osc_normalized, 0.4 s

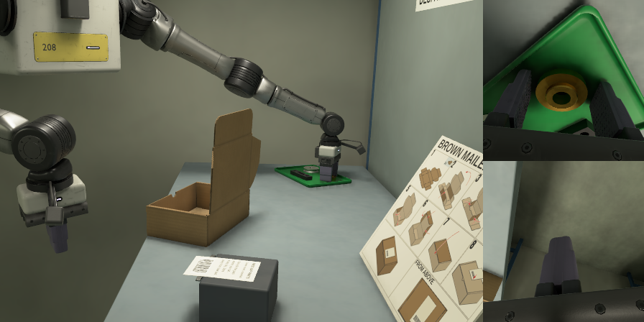R 532 -317 932, -8 12 -99, -29 -95 -9, 0. L 426 725 839, 0 0 -100, 29 -96 0, 66. Base. Camera 1270 -724 1253, -63 74 -22, 76 65 2

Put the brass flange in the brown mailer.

[0.000, 0.000, 0.000, 0.000, 0.000, 0.000, 1.00, 0.002, 0.003, 0.001, -0.002, -0.001, 0.003, 0.54, 0.000, 0.000, 0.000]
